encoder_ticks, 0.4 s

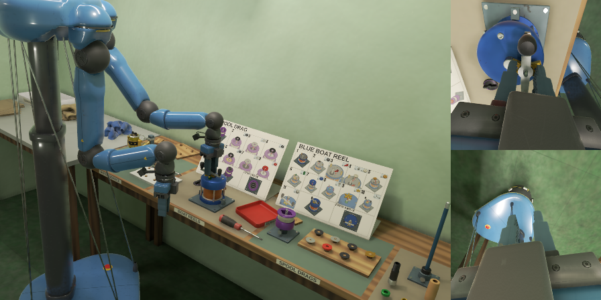R joints 34 -9 121 0 -112 -14, 318 -378 129, 0 0 -100, -35 -94 0, 24. L joints -36 35 66 0 -101 -22, 533 -111 157, 0 0 -100, -84 -54 0, 27. Torso joints 749. Base. Camera 210 -1619 862, 23 90 -36, 97 -21 8
2439,1945,3424,2047,774,1893,24,1640,2448,2794,2046,902,1801,27,749,0,0,2048

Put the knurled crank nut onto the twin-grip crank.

2439,1945,3424,2047,774,1893,24,1637,2453,2882,2046,811,1804,45,749,0,0,2048
